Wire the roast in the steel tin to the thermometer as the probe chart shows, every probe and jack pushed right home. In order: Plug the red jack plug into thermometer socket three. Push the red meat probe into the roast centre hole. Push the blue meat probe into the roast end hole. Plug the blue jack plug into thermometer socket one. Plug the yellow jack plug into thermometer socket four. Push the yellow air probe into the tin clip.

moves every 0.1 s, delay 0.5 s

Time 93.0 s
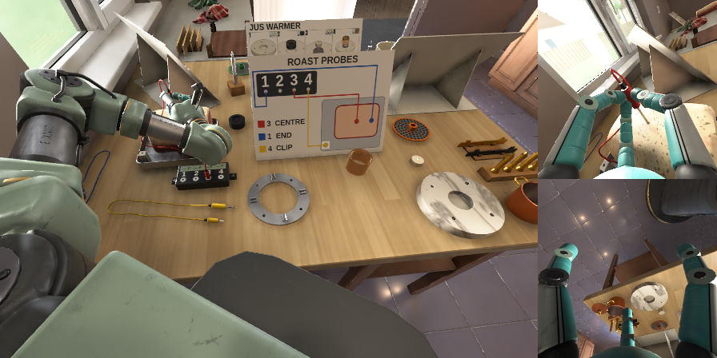C551 R629568256500600500436500577142t500418647i571541647m429541647e639537191 L429590400439497579579500561008t500515647i507493645m492493644e408553338 E525551

L499500499495500496500t500497497i497505496m502505496
L499498499491500493500t500508502i510498502m490498502
L499496499488500490500t500510503i512497503m488497503
L499495500483500486500t500509502i511497503m489498503
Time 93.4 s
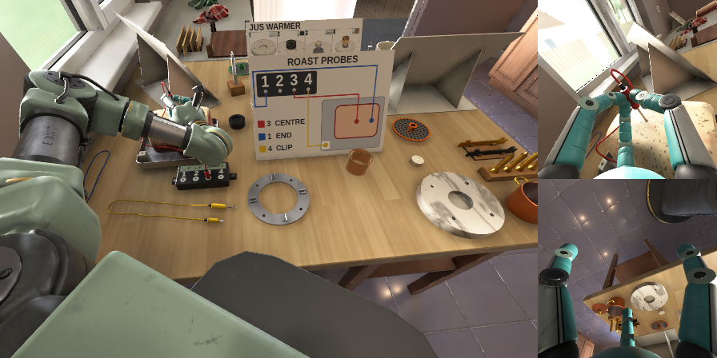C551 R629568256500600500436500577142t500418647i571541647m429541647e639537191 L429592400439497579579500561004t500511645i505492644m495492644e409554339 E525551

L499494500479500483500t500504501i506499502m494499502
L499493501476500482500
L499493501476500481500t500499500i501500500
L499493502476500481500
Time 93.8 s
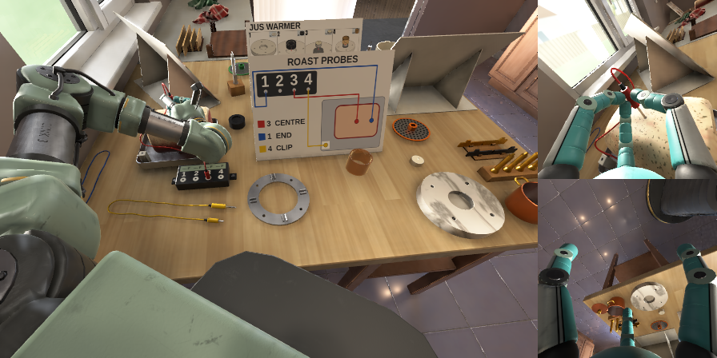C551 R629568256500600500436500577142t500418647i571541647m429541647e639537191 L429592400439509578579500562016t500517646i512491645m488491645e407549338 E525551

L498494502476500481500
L498494502476500481500
L498495502476500481500
L497495502476501481500
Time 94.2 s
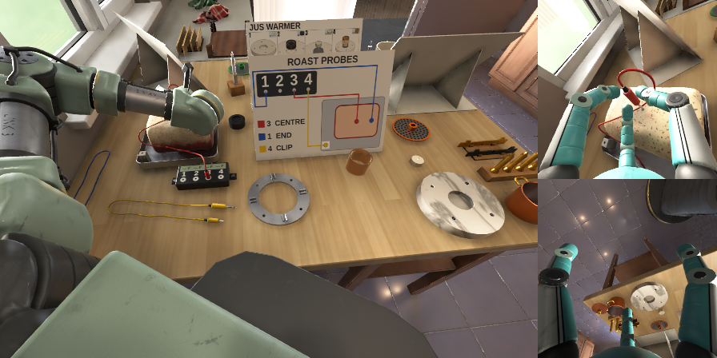C551 R629568256500600500436500577142t500418647i571541647m429541647e639537192 L429591401444544571579500562026t500521647i517490647m482490647e401541334 E525551

L497495503476501481500
L497495503476500480500
L498496503476500481500
L498497503478500482500e517493511
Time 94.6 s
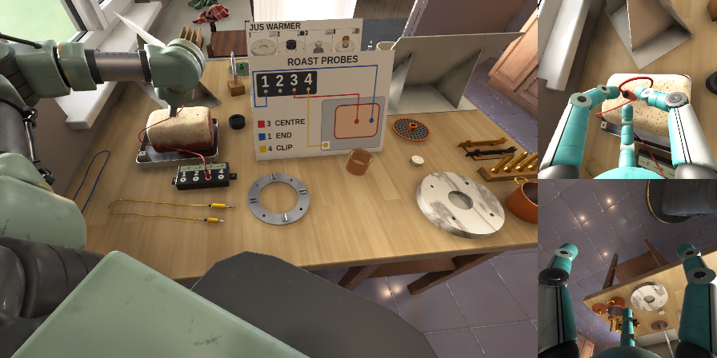C551 R629568256500600500436500577142t500418647i571541647m429541647e639537192 L429591401459575552578500562025t500521647i518490647m482490647e396537330 E525551

L498498502480500484500
L498497501484500487500
L499498500488501490500t500495500i497502500m504502500
L499498499493501494500i496503500m505502500
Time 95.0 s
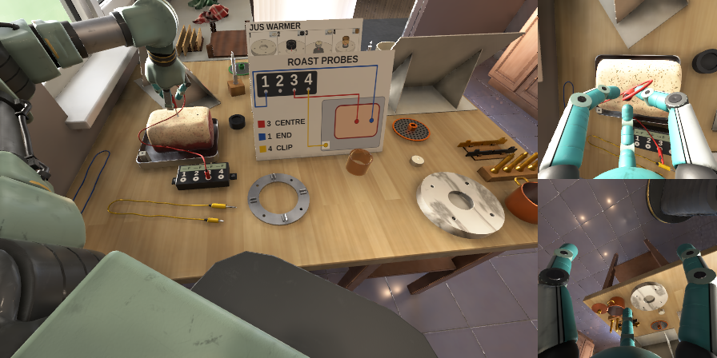C551 R629568256500600500436500577142t500418647i571541647m429541647e639537192 L429590402480595525579500562025t500521647i518490647m482490647e398535331 E525551

Lt500494500i496503500m505503500
Lt500494500i496503500m505503500
Lt500494500i495502500m505503500
Lt500499500i499500500m505503500
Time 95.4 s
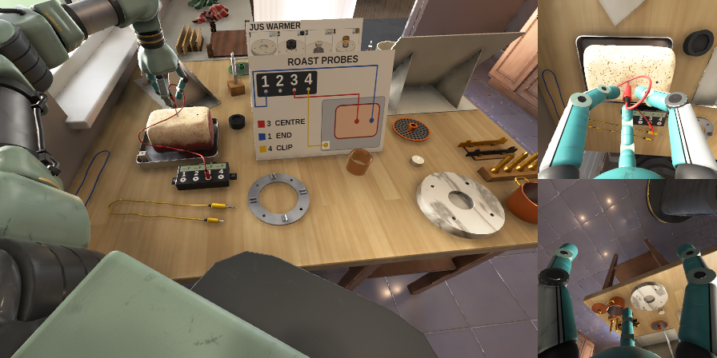C551 R629568256500600500436500577142t500418647i571541647m429541647e639537191 L429590402498600503579500562024t500520647i517490647m483490647e404533335 E525551

Lm505503499
Lt500501499m505503500
Lt500498499i498502499m501501499
Lt500486494i484510491m514508491
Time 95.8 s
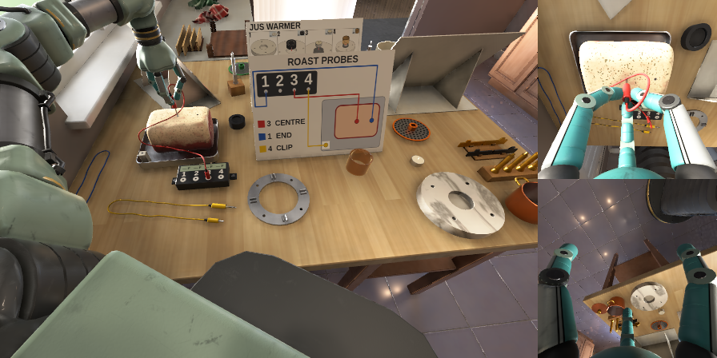C551 R629568256500600500436500577142t500418647i571541647m429541647e639537191 L429590402501600500579500561012t500513647i513492647m489493647e405534335 E525551

Lt500476487i472516480m525514479
Lt500478487i473516480
hold
L500501499e503507503
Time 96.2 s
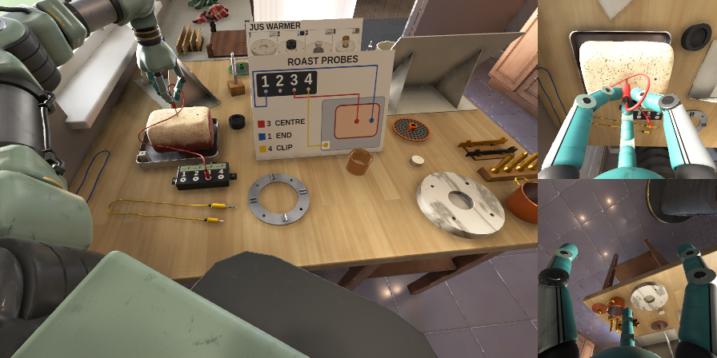C551 R629568256500600500436500577142t500418647i571541647m429541647e639537191 L429590402500600500579500561010t500514647i514492647m493496647e405534335 E525551

L500503499
L499506499
L499509499500499500500t500479486i475519479m524514479
L499512499t500476484i472521476m527515476
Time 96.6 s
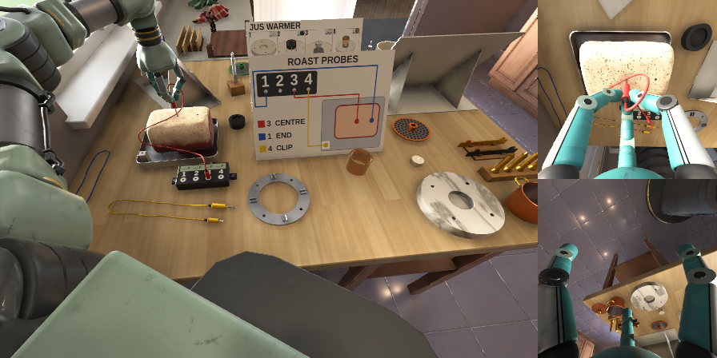C551 R629568256500600500436500577142t500418647i571541647m429541647e639537191 L429590402500600500579500561004t500510646i510491646m495497645e405534335 E525551

L499513499t500474482i470523472m529517472
L499513499t500473481i469524471m530517471
L498514500t500476483i475521475m526514475
L497512500
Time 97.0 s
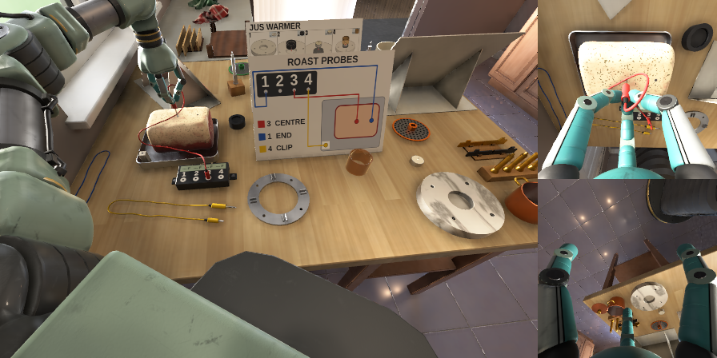C551 R629568256500600500436500577142t500418647i571541647m429541647e639537192 L429591403500600500579499561003t500510646i509490646m495498645e405536336 E525551

L497511501t500501502i506504504m494495505
L497509501t500499502i505505504
L497508501t500497501i504506503
Lt500501500i500508501
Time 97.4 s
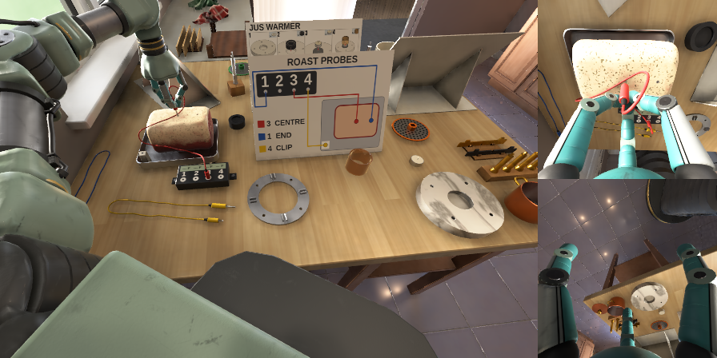C551 R629569256500600500436500577142t500418647i571541647m429541647e638537192 L429596402500600500579500561000t500508645i502491643m498500642e404538336 E525551

L498503500t500493497i497510497m506502497
Lt500481489i483517485m521511485
Lt500471481i472522471m531517472
Lt500470478i469524467m532517469
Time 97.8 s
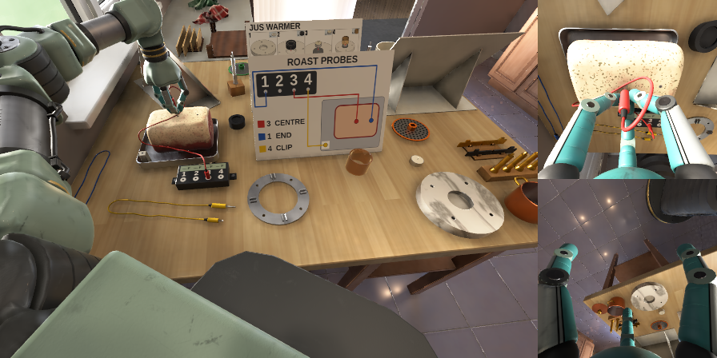C551 R629569256500600500436500577142t500418647i571541647m429541647e639537192 L429599402500600500579500561004t500511648i504489647m493497646e404540336 E525551

Lt500478485i477518478m524511480
Lt500493496i496507497m508501497
Lt500505500i512500504m495493503
Lt500512500i519496504m487489503
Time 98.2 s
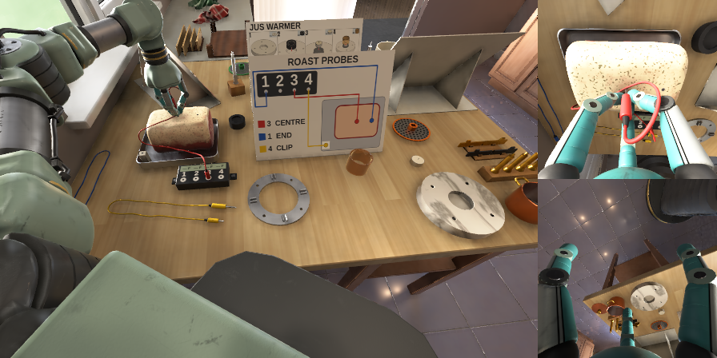C551 R629568256500600500436500577142t500418647i571541647m429541647e639537191 L429601402500600500579500562000t500507646i502492645m496501644e404540336 E525551

Lt500511499i518497502m487489502
Li513497501m491492501
Li507500500
Lm498498500
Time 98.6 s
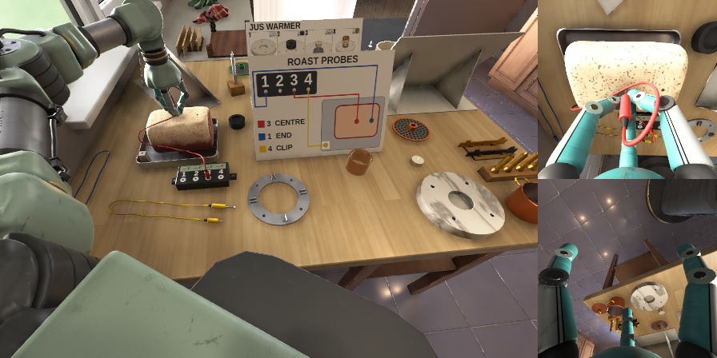C551 R629568256500600500436500577142t500418647i571541647m429541647e639537191 L429601402500600500579500562002t500511647i499490644m494501645e404540336 E525551

hold
L499498496
L499498493
L499498489
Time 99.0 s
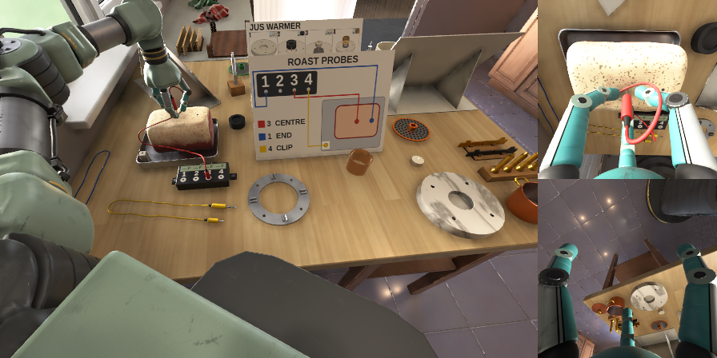C551 R629568256500600500436500577142t500418647i571541647m429541647e639537191 L429600402500600500579500562026t500521646i518488647m482490647e404540336 E525551

L500499486
L500501485
L500503487
L500505492
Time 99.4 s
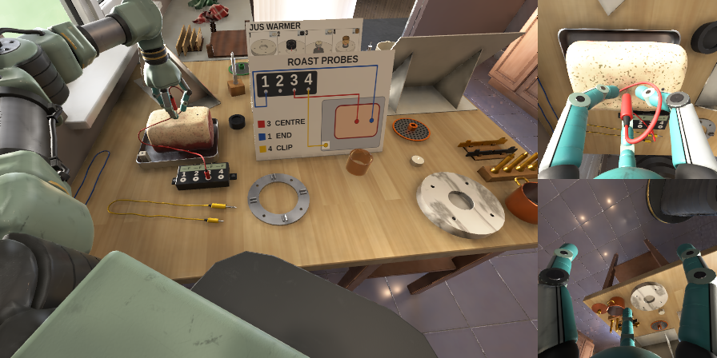C551 R629568256500600500436500577142t500418647i571541647m429541647e639537191 L428600401500600500579500562028t500522646i519489647m481489646e403540335 E525551

L500506497
L500504502
L499501506
L499499510
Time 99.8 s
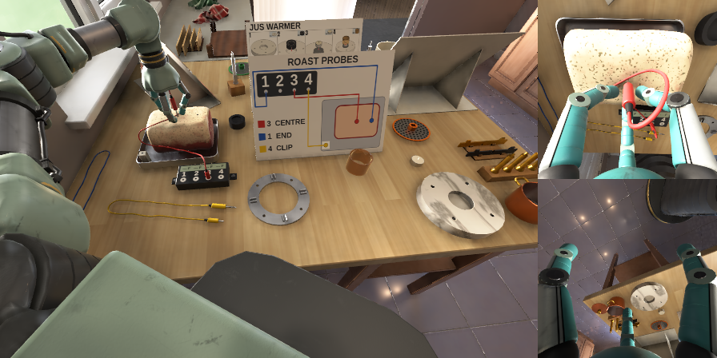C551 R629568256500600500436500577142t500418647i571541647m429541647e639537191 L429601397500600500579500562028t500522646i519489647m481489647e399540332 E525551

L499499512
L499499513
L498499512501500501500e515506511
L498498510e512509508
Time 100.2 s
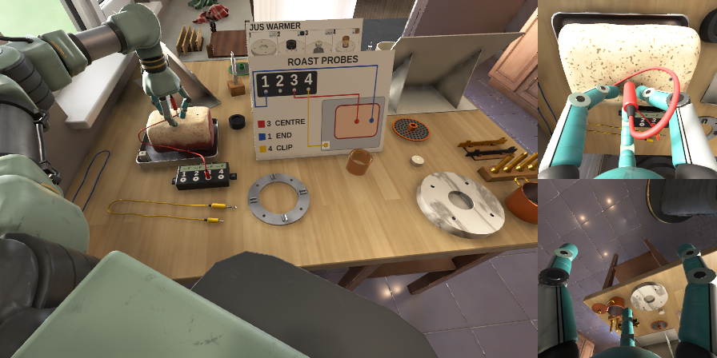C551 R629568256500600500436500577142t500418647i571541647m429541647e639537191 L428603397500600500579500562028t500522646i519489647m481489647e399541333 E525551

L499498506e509510506
L500495502t500496499i494504498m506503498e506505504
L499492498500500500500t500499500i499501500m501501500
L500485497t500495498i493504497m507504497
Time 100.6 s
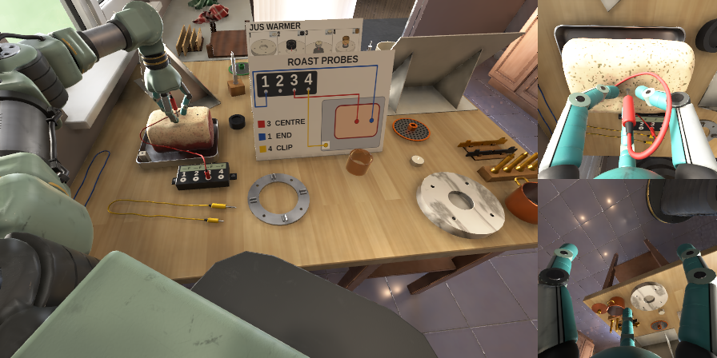C551 R629568256500600500436500577142t500418647i571541647m429541647e639537191 L428603402500600500579500562028t500522646i519489646m481489647e404542336 E525551

L501479496t500501501i502499501m498499501
L501476497m498499501
L500478498
L500484499
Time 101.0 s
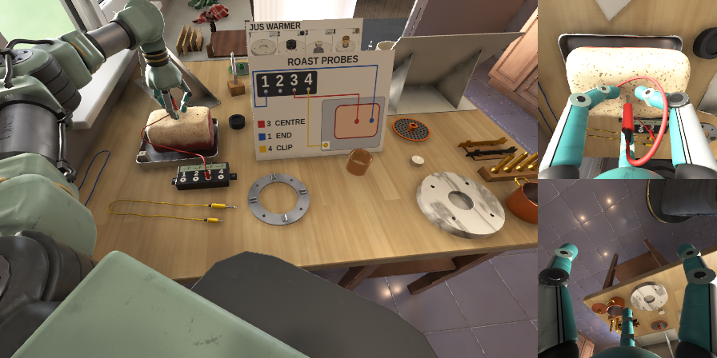C551 R629568256500600500436500577142t500418647i571541647m429541647e639537191 L428602404500600500579500562022t500520646i516491646m484491646e405544337 E525551

L500490499
hold
hold
hold
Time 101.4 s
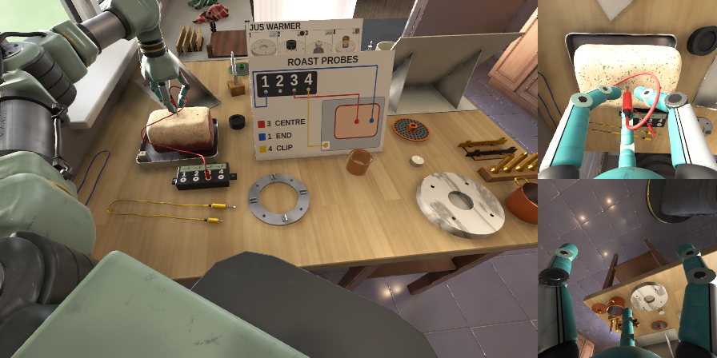C551 R629569256500600500436500577142t500418647i571541647m429541647e639537191 L428595404500600501579500562024t500520647i517490646m483490646e405541337 E525551

L499498497t500496500i497502500m503502500
Lt500495500i496502500m504502500
L499498497t500495500i496502500m504502500
Lt500495500i496503500m504502500
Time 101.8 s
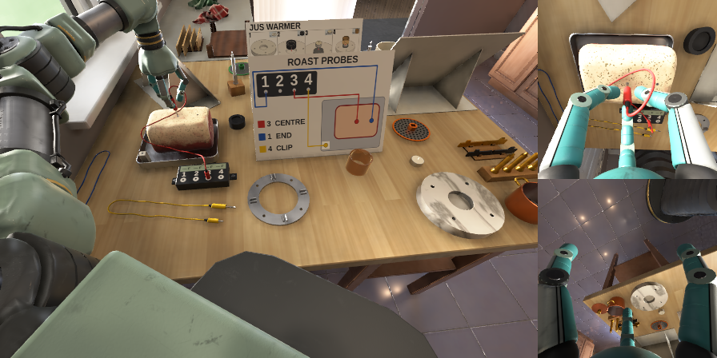C551 R629569256500600500436500577142t500418647i571541647m429541647e639537191 L428592404500600500579500562025t500520647i518490646m483490646e406540337 E525551

Lt500495500i496503500m504502500
Lt500495500i496503500m504502500
Lt500500499i497501500m504503500
Lt500501499i500500499m505503500
Lt500487494i485508491m514508492
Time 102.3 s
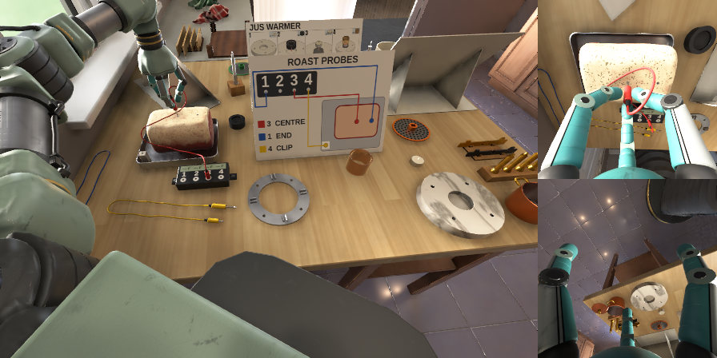C551 R629569256500600500436500577142t500418647i571541647m429541647e639537191 L428592403500600500579500562015t500515647i514492647m487492647e405540336 E525551

Lt500476487i473515480m525514480
Lt500476487i472516480m525514479
hold
hold
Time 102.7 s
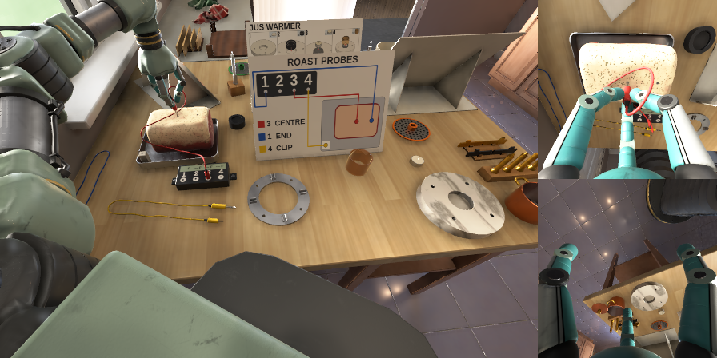C551 R629569256500600500436500577142t500418647i571541647m429541647e639537191 L428592403500600500579500562010t500514647i512493647m490494647e405540336 E525551

hold
hold
hold
hold
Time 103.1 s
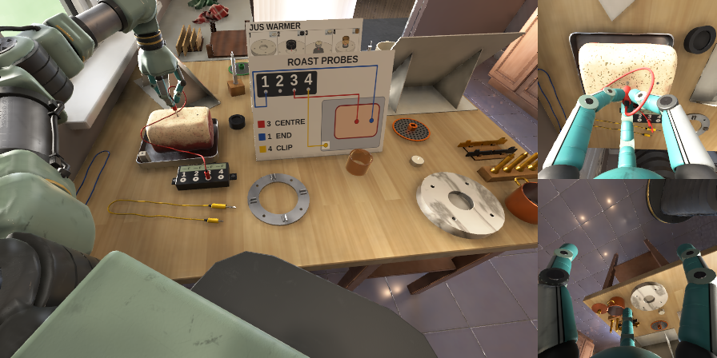C551 R629569256500600500436500577142t500418647i571541647m429541647e639537191 L428592403500600500579500562006t500511646i510494646m491495646e405540336 E525551

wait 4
L500499498499500499500
L500501498
L500504498
L499507498t500477486i472516478m526515478
L499510498t500474483i469518474m529517474
L499513499t500472481i466519471m531518471
L499515499t500471480i465520469m533519469
L499517499
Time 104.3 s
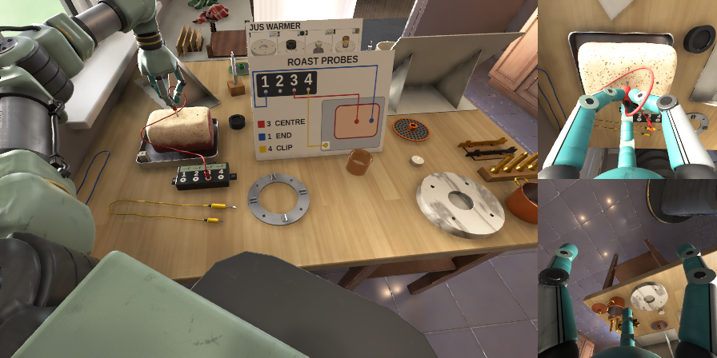C551 R629569256500600500436500577142t500418647i571541647m429541647e639537191 L428593403501600500579500562006t500511646i510494646m491495646e405540336 E525551

L499515498
L499513498
L499511497
L499510497i471523471m535514470
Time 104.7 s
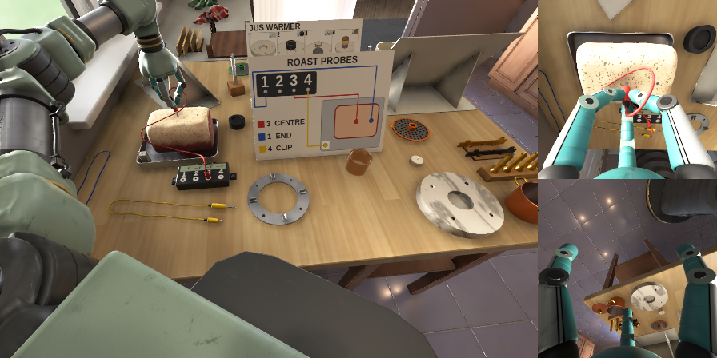C551 R629569256500600500436500577142t500418647i571541647m429541647e638537192 L428594404501600500579499562005t500510646i510494646m491495646e405542337 E525551

hold
Lt500477484i479530474m531505476
Li484532476
hold
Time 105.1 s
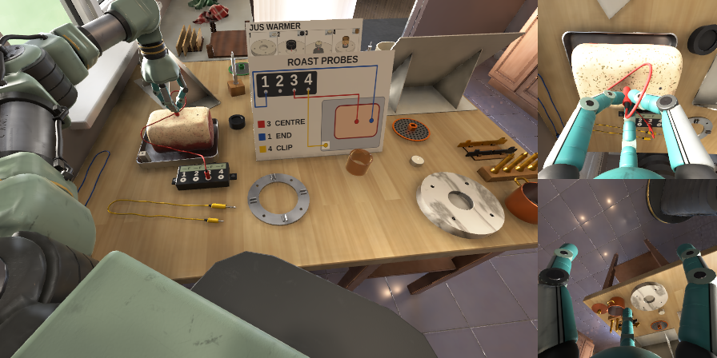C551 R629569256500600500436500577142t500418647i571541647m429541647e639537191 L428598403501600500579499562005t500510646i505491645m489500645e405543337 E525551

Lt499477484i486533477
Lt499482489i487527483m524506483
L500502497t500494497i495507496m509501496
L500500497t500501500i501500500m499499500
